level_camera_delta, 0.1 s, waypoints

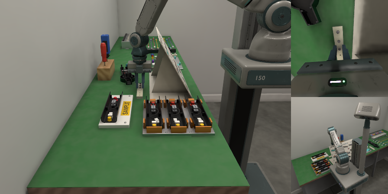R -32 421 1095, 0 100 0, 100 0 -1, 17. Base. Camera 446, -1 40 91, 100 1 0

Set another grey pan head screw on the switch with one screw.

R500501500500500500483 B500500500
